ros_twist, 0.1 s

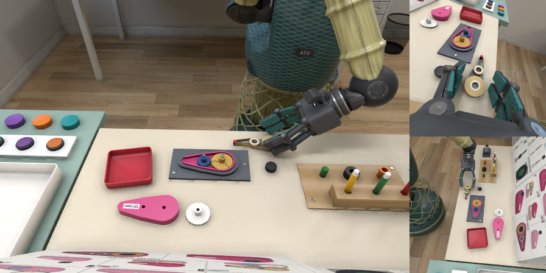R 645 -112 835, 12 -79 -61, -99 -15 0, 60. Camera 1164 -184 1311, -71 -12 -69, -17 99 -1

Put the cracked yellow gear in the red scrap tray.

twist: {linear: {x: 0.001, y: -0.001, z: 0.044}, angular: {x: 0.00, y: 0.00, z: 0.00}}
gripper: {position: 0.060}
